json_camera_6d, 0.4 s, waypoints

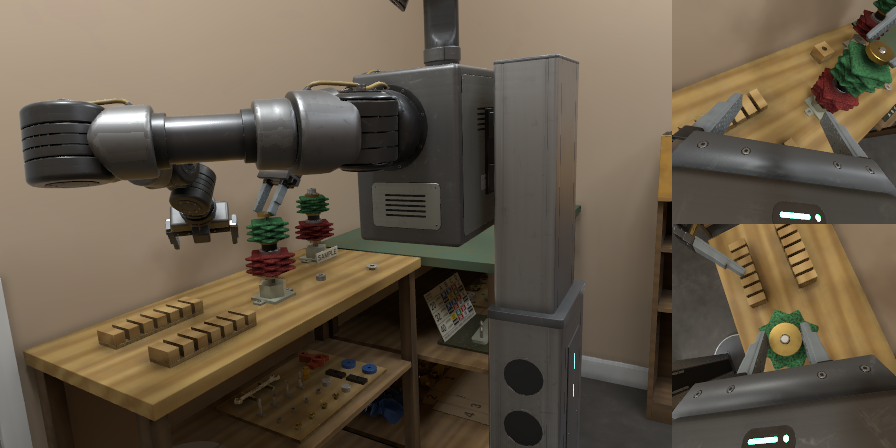R -170 -37 1262, -35 91 -24, -71 -9 70, 45. L -279 35 1120, -11 47 88, 98 -10 17, 110. Base. Camera 418, -6 -98 -19
{"right": {"position": [-0.170, -0.037, 1.262], "rotation": [-0.610, -0.415, -0.675, -0.711, -0.090, 0.697], "gripper": 0.045}, "left": {"position": [-0.279, 0.035, 1.120], "rotation": [-0.164, -0.879, 0.447, 0.980, -0.095, 0.173], "gripper": 0.110}, "base": [0.000, 0.000, 0.000]}

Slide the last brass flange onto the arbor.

{"right": {"position": [-0.169, -0.026, 1.265], "rotation": [-0.610, -0.419, -0.673, -0.709, -0.091, 0.699], "gripper": 0.068}, "left": {"position": [-0.279, 0.034, 1.121], "rotation": [-0.165, -0.878, 0.449, 0.980, -0.097, 0.172], "gripper": 0.110}, "base": [0.000, 0.000, -0.001]}
